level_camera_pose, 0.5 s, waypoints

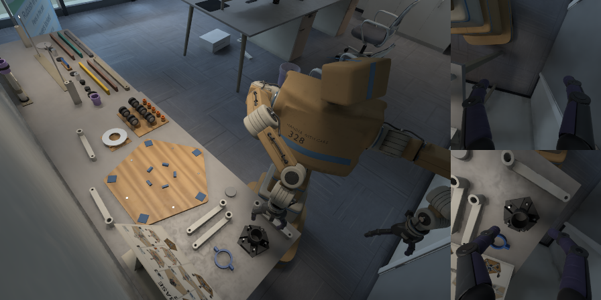R 246 902 395, 0 100 1, 94 0 -33, 85, tips 0 -54 146, 0 47 147. L 701 884 321, 0 100 0, 90 0 -43, 126, tips 0 75 146, 0 -74 147. Base. Camera 1067, 7 76 64, 100 -9 0
R561726349500600501594500467085t500500500i500500500 L675721330500600500590500457126t500500500i500500500 B500500500

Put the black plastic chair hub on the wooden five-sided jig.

R559742346500600500594500467089t500501500i500505500
